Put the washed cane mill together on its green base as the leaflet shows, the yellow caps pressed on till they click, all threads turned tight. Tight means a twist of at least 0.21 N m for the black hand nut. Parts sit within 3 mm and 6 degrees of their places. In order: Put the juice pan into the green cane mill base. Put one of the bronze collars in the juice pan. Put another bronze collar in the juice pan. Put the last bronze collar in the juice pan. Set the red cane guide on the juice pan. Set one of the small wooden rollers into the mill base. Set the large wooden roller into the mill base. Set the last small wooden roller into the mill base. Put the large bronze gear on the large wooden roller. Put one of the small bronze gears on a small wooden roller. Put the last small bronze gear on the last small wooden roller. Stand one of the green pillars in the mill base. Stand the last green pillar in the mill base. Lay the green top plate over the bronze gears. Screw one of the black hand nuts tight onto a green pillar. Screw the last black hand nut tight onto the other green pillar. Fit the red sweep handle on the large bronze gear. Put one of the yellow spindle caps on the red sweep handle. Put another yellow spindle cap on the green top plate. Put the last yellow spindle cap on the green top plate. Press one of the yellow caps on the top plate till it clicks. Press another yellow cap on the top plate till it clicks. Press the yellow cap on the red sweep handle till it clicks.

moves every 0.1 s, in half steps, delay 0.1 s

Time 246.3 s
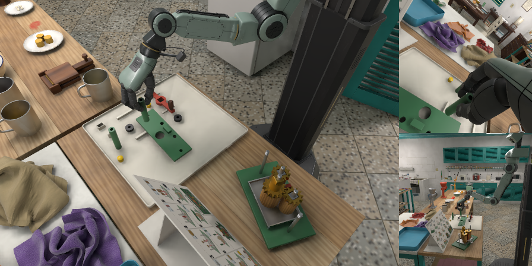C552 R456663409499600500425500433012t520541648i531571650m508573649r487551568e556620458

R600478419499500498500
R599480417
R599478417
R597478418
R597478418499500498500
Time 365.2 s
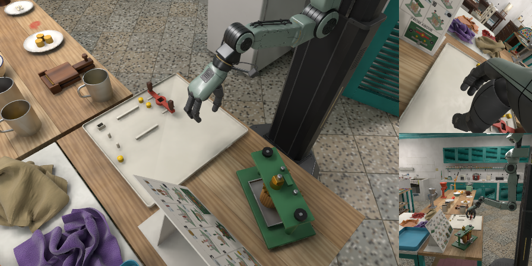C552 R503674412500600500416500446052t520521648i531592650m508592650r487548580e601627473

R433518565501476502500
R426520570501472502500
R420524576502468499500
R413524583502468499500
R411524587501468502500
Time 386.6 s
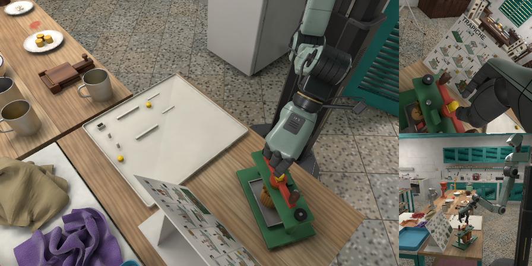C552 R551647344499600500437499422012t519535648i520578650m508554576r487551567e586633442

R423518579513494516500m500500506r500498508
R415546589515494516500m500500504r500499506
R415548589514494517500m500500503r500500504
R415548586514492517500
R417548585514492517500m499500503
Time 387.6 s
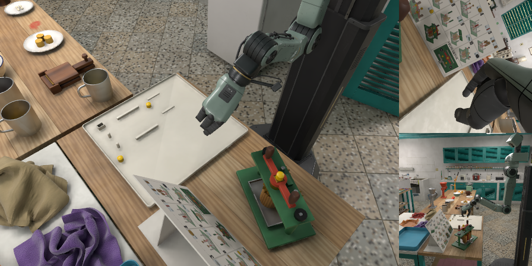C552 R506662388468593520447500415016t520532648i520581650m508552589r487549579e590637466

R416550588511494521500
R415548586511494521500
R415550586511494521500
R415550586511492521500
R416550588511492521500
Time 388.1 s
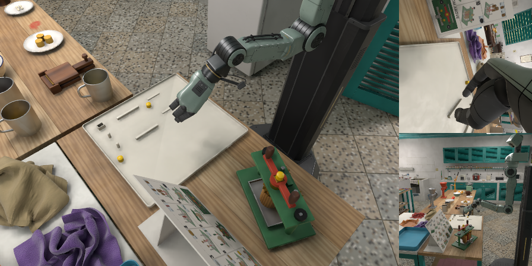C552 R482675412451583526452500412016t520532648i520581650m508553589r487549579e594637469

R414548587509494521500
R415548586509494521500
R419546584509494521500
R426542577508494519500
R443532559507496515500
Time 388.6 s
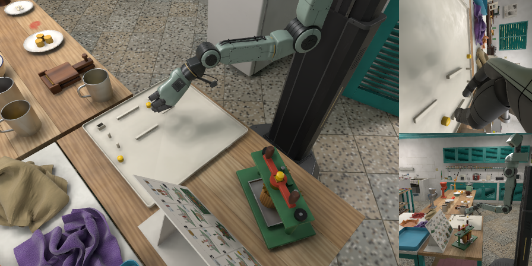C552 R459688436435571529459500409016t520532648i520581650m508553589r487549579e588637468

R461522539507498510500
R481510519503500505500
hold
hold
hold
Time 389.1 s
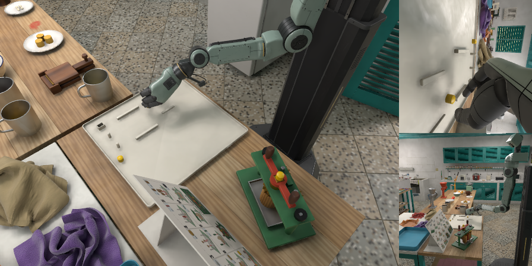C552 R449693446430564530460500408016t520532648i520581650m508553589r487549579e582636467

hold
hold
R499502498
hold
R501500497
hold
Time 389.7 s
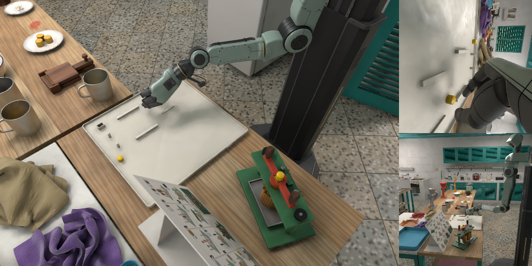C552 R449693445430564531460500408016t520532648i520581650m508553589r487549579e582636467

hold
hold
R500512500
R500524500
R498526501
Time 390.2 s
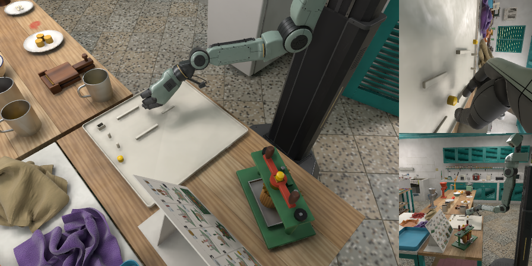C552 R449695445430564531460500408016t520532648i520581650m508553589r487549579e582636467

R498522501t500501501i501497500
R500516500t500504501i501494500
R502510499t500504500i501494500
R502506499t500506500i500494500
R500504500t500506500i500495500
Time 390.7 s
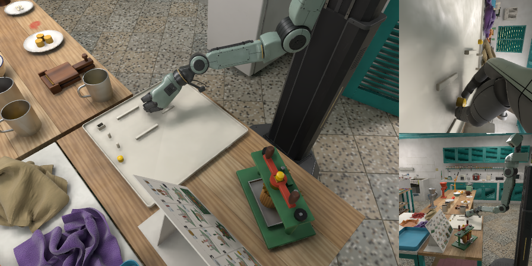C552 R449700445430564531460500408010t520535649i521576651m508553589r487549579e581636467

hold
Rt500502499i501495499
Rt501507497i502491497m500500497r500500498
Rt501508497i502490497m500500496r500500496
Rt500507498i501492497
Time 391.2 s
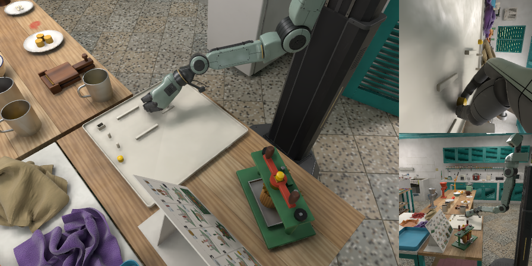C552 R449700445429564530460500408006t520538649i521573650m508553588r487549579e581636467

R503498501t501510497i502489496m500500496r500500496
R505472497t501512496i502487495m500500496r500500497
R512444485t501509498i501491498r500500497
R537436450t500505499i500496499m500500496r500501497
R563440416t501506499i501495499m500500496r500501497
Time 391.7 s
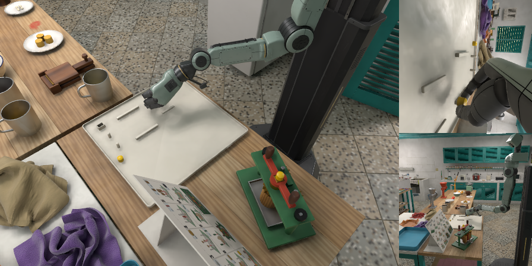C552 R451692442430564530460500408005t520538648i521572650m508553582r487549573e583637467

R573442403t501508498i501493498r500501497
R574444402t501509497i501491497m500500497r500501497
R573446403t501511497i501490497m500501497
R572448405t501512496i502488496r500501498
R572448405t501513496i502487496
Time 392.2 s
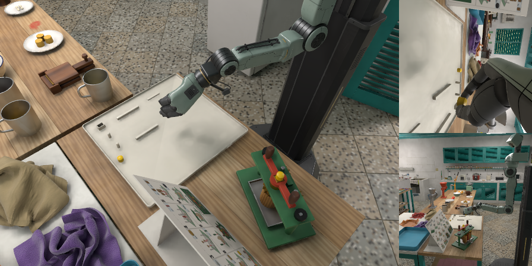C552 R471676416430564531460500408006t520538648i521572650m508554577r487551569e595637470

R575450406m500500499
R578452407
R580456407
R583460411
R587462410
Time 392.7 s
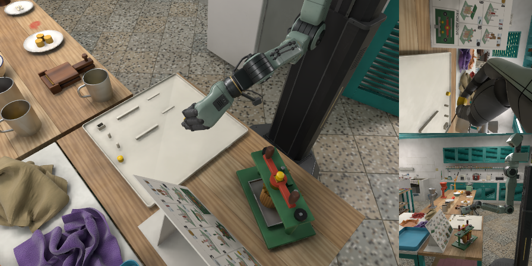C552 R493663391429564531460500408005t520539648i521572650m508554576r487551568e594637471

R591464410
R597466411
R601470413
R604474414
R607478416501502497500
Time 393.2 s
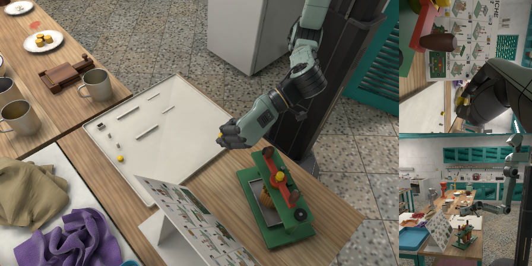C552 R519653368429564531460499408005t520539648i521572650m508554576r487551568e590637461

R610480419
R610482419502500499500
R612482420
R612486420
R609490422
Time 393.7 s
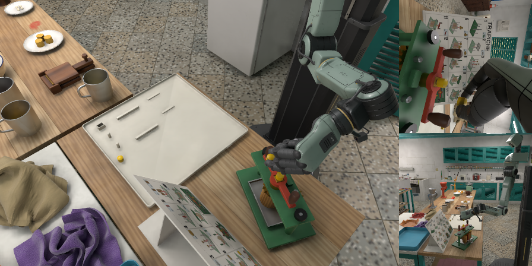C552 R549647346429564531459499409005t520539648i521572650m508554576r487551568e594633441

R587524439
R553572463
R522588486
R503572498
R497544502
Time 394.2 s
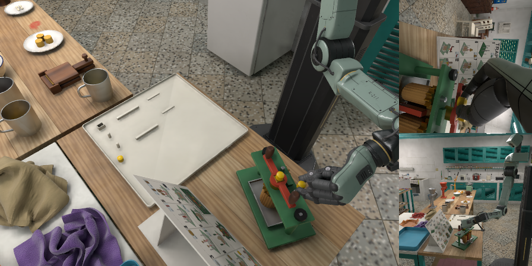C552 R566660334430563532459500409005t520539648i521572650m508554576r487551568e600628429

R498518501
Rt502510498i502489497r499501500
Rt502506499i501494498
Rt502505499i501495498
Rt501505499m500500501r500499501
